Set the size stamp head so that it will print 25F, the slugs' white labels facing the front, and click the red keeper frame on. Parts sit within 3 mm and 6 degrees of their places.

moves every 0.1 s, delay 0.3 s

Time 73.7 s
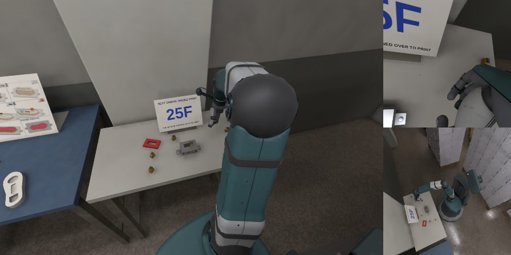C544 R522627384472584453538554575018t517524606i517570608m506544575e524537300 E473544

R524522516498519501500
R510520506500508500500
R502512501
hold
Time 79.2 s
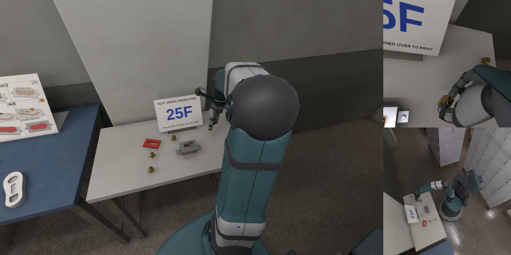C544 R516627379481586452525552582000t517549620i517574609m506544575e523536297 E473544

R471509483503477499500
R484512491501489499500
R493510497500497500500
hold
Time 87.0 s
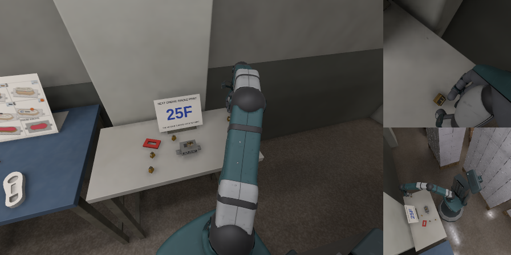C544 R551638420508580441489560579003t516538621i517569607m506544574e536566342 E473544

R500510500t500498501
Rt500498501
Rt500498501
hold
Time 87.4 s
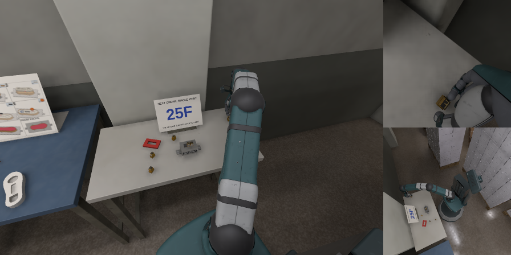C544 R550644420508580441489560579006t516535623i517569607m506544574e536567343 E473544

Rt500481501
Rt500494500
Rt501516497
Rt502528495
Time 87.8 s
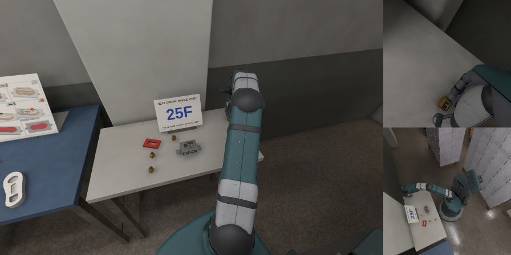C544 R550645420508580441489560579008t515533625i517569607m506544574e536567343 E473544

hold
hold
Rt501511495
hold
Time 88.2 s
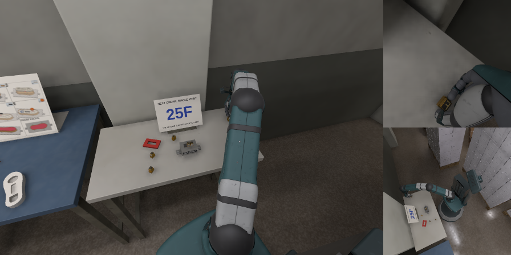C544 R550645420508580441489560579000t517544622i517569607m506544574e536567344 E473544

Rt502509495
hold
hold
R500493500t502510495
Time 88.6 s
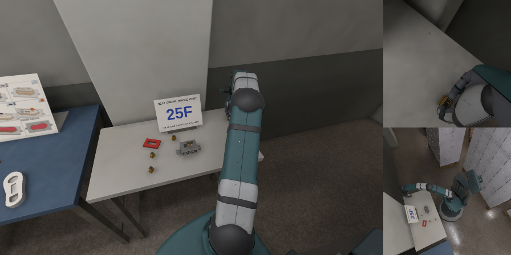C544 R550645420508580441489560580000t517547621i517571607m506544574e536567344 E473544

R500484499
R499468498
R495459495
R481461483501499500500
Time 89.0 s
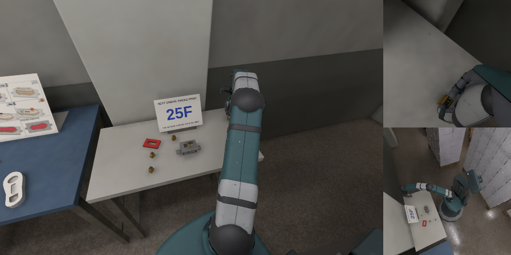C544 R550643420508580441489560580000t517548620i516573608m506544574e536567343 E473544

R466473469503499500500
R455485458504499500500
R452495453504498500500
R451500453504497500500
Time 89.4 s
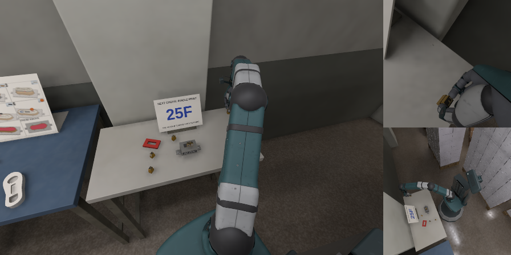C544 R545629415509581442489559580000t517549620i516574608m506544575e534561338 E473544

R450500453504496500500
R449499453504495501500
R449500453504495501500
R449500453504494501500
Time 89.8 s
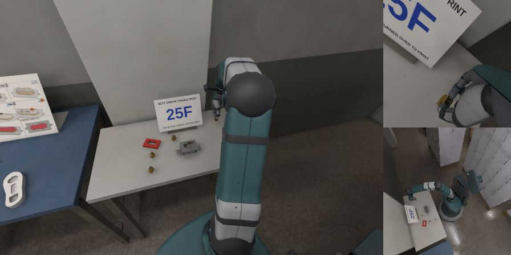C544 R526627396511585448486553584000t517549620i516574608m506544575e525544317 E473544

R450500453504493501500
R453501457503492502500
R459504463502492502500
R472509476501495501500
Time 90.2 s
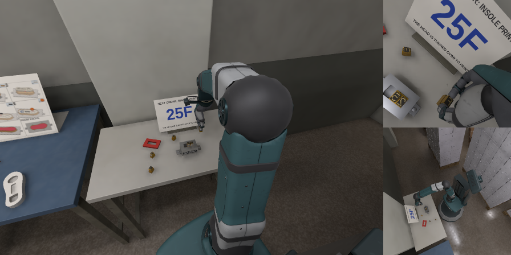C544 R506627377514588454478548585000t517549620i516574608m506544575e521536297 E473544

R484512488501498501500
R493509496
hold
hold
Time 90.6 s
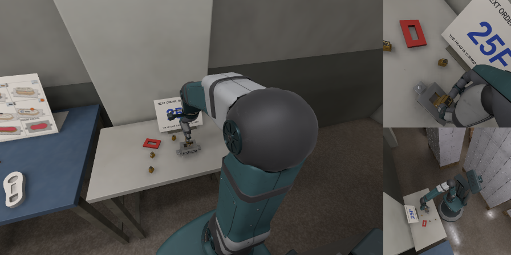C544 R493629364516590459469544584000t517549620i516574608m506544575e521534285 E473544

hold
hold
hold
R499505501499500500500
R499510502498500499500
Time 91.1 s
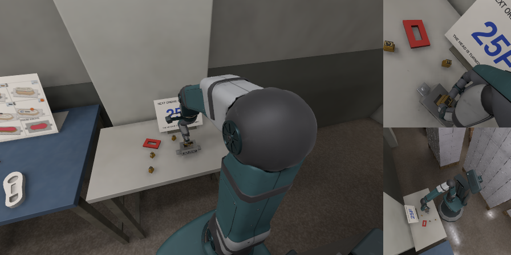C544 R492631363516590459469544584000t517549620i516574608m506544575e520534285 E473544

R499511503
R499508503
R500505501
R500502500502500500500
R500502499502500501500
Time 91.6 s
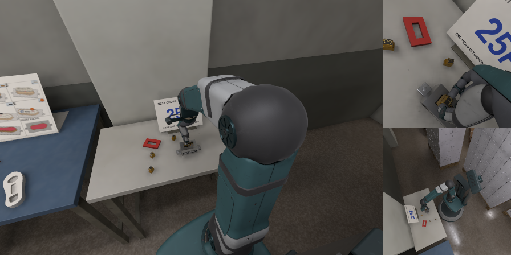C544 R491634364517589457469546583000t517549620i516574608m506544575e519534288 E473544

R500502499502500501500
R501502500502500501500
R501502500502500501500
R500502499503500501500
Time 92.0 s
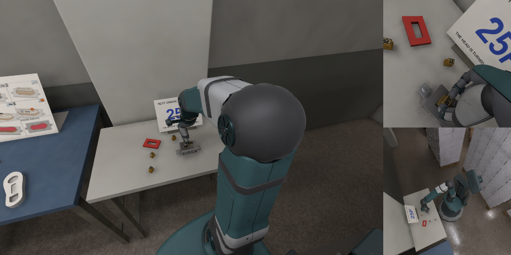C544 R491635364516590459469544584000t518549620i516573608m506544575e519534288 E473544

R500502499503500501500
R501503499503500501500
R501503499503500501500
R501503499503500501500
